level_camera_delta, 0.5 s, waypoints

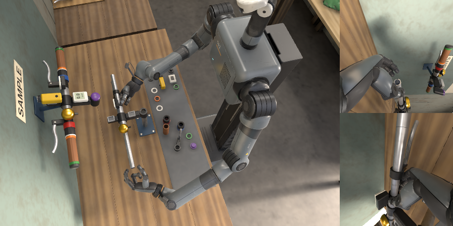R -215 1191 582, -29 -13 -95, -49 87 3, 25, tips 17 27 124, 25 67 124, 6 69 125, -13 40 66. L -129 1191 242, -41 -46 79, 91 -31 29, 45, tips 17 -16 123, 26 -77 125, 6 -77 124, -13 -40 66. Base. Camera 2210, 3 91 41, 100 -3 0

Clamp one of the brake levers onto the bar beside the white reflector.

R497502502500500500519t502491498i501512500m500511500r500499500 L499501500500500500499t500500500i500500500m500499500r500500500 B500500500
